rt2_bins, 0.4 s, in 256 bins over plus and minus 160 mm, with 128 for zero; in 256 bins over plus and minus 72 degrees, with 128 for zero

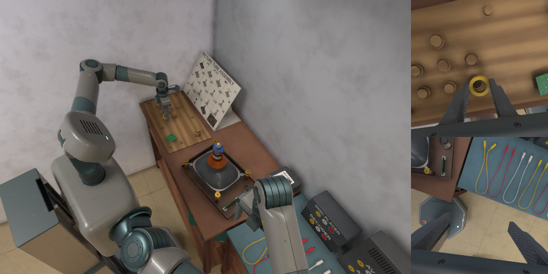R 348 -398 379, 0 0 -100, 0 -100 0, 128. L 572 488 53, 0 0 -100, -25 -97 0, 43. Base. Camera 54 -508 1144, 42 50 -76, 78 -63 2

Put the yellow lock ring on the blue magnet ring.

0 128 128 128 128 128 128 0 127 73 172 128 128 128 185 128 128 128
